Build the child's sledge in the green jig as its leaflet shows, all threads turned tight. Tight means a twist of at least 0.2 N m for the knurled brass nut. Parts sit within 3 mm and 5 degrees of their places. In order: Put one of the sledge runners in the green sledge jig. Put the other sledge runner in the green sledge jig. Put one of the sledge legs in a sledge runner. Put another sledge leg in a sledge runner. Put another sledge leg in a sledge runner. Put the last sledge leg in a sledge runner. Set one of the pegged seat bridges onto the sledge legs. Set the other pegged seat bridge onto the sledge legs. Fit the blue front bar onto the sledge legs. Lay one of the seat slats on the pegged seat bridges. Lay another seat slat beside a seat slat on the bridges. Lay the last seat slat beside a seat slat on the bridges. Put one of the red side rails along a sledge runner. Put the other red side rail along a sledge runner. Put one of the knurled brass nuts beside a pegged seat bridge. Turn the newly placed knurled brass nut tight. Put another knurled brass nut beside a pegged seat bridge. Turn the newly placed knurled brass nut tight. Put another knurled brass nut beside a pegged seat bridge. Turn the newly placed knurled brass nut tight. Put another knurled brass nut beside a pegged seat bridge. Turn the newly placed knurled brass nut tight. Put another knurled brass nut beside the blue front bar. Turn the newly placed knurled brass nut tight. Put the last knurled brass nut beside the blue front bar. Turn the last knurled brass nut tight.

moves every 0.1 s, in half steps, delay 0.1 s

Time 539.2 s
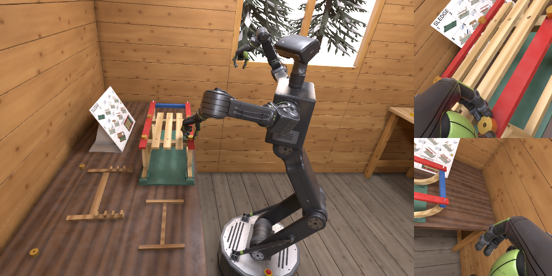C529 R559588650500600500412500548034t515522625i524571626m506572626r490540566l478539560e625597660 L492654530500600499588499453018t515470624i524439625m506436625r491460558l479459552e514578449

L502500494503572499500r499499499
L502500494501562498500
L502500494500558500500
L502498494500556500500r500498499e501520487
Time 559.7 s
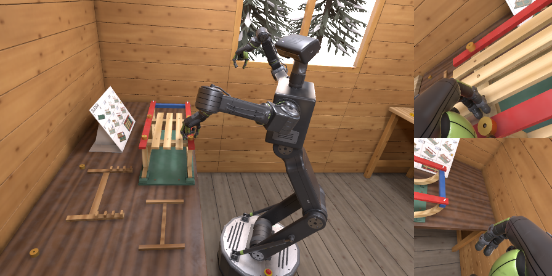C529 R559589650500600500412500548034t515522625i524571626m506572626r490540566l478539560e625597660 L492654530500600501594500534030t515476624i524431625m506430626r490459566l479461560e509579464

L501498496499394497500i500504500m500505500e493512577
L501500496499434497500t500501500i500504500
L501498496498476499500t500501500i500504500m500499500
L503498497500496500500i500504500
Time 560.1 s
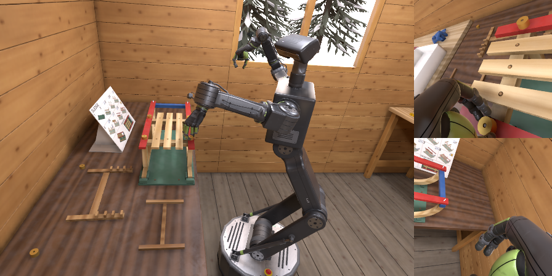C529 R559588650500600500412500548034t515522625i524571626m506572626r490540566l478539560e625597660 L491654530500600500558500582022t515473624i524436625m506435626r490459566l479461560e508581479

L503498497t501494499i500500499m500503499l500500499
Lt501490498i499501499m500506498r500500497l500500498
L501498498500508500500t501494499i500500499m500504499l501500497
L501498498500544500500i500501500r500500497
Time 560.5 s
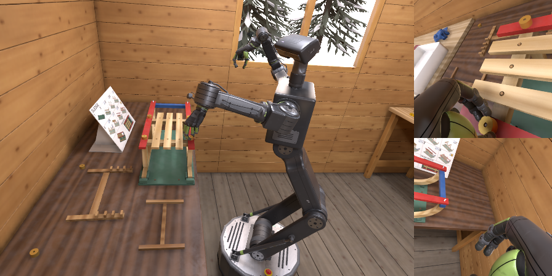C529 R559588650499600500412500548034t515522625i524571626m506572626r490540566l478539560e625597660 L492654530500600500558500582020t515471624i523437625m507435625r490459564l479461559e508581479

L501498498500582500500t500494499i500502500m499504499r500500497l501500497e505482448
L503498497500602500500t500493498i499503499m499505498r500500497
L503498497499606502500t499492497l500500498e513486419
L503500497501606503500t499491497i499503499m500505498r500500497l500500498
